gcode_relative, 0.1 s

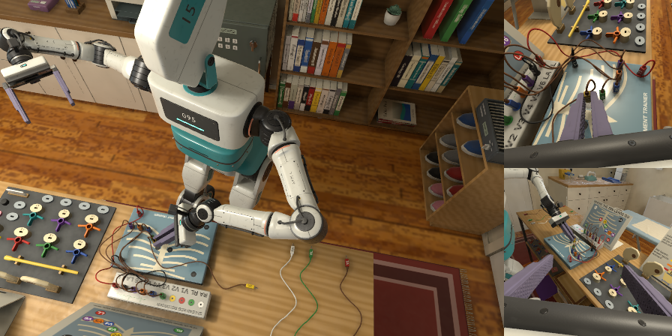R 309 -431 353, 42 79 -44, 88 -47 0, 128. L 445 25 87, 44 -57 -69, -79 -62 0, 11. Base. Camera 639 459 1145, -48 -24 -84, -47 88 2

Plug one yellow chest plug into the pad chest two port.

T2 G91 G1 X-0.2 Y0.5 Z-4.8 A-0.2 B-0.7 C0.0 S0.0
